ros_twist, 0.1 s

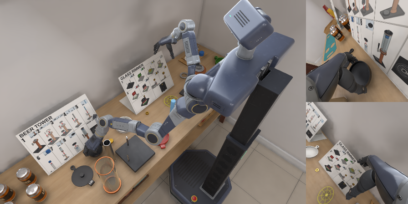R 501 -42 417, 0 0 -100, 94 34 0, 96, tips 15 -12 123, 21 106 124, 4 106 125, -13 107 122, -28 104 102. L 498 568 39, 0 0 -100, -12 -99 0, 85, tips 15 3 124, 24 -97 125, 6 -98 125, -10 -40 58, -21 -39 53. Base. Camera -190 756 1196, 46 -46 -76, -71 -70 0

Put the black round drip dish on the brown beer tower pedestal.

right_twist: {linear: {x: -0.005, y: -0.172, z: 0.097}, angular: {x: 0.00, y: 0.00, z: 0.00}}
right_gripper: {position: 0.096}
right_thumb: {thumb_x: 0.000, thumb_y: 0.000, thumb_z: 0.000}
right_index: {index_x: 0.000, index_y: 0.000, index_z: 0.000}
right_middle: {middle_x: 0.000, middle_y: 0.000, middle_z: 0.000}
right_ring: {ring_x: 0.000, ring_y: 0.000, ring_z: 0.000}
right_little: {little_x: 0.000, little_y: 0.000, little_z: 0.000}
left_twist: {linear: {x: 0.004, y: -0.065, z: 0.137}, angular: {x: 0.01, y: -0.01, z: -0.15}}
left_gripper: {position: 0.070}
left_thumb: {thumb_x: 0.000, thumb_y: 0.000, thumb_z: 0.000}
left_index: {index_x: 0.000, index_y: 0.000, index_z: 0.000}
left_middle: {middle_x: 0.000, middle_y: 0.000, middle_z: 0.000}
left_ring: {ring_x: 0.000, ring_y: 0.000, ring_z: 0.000}
left_little: {little_x: 0.000, little_y: 0.000, little_z: 0.000}
cmd_vel: {linear: {x: 0.000, y: 0.000}, angular: {z: 0.00}}
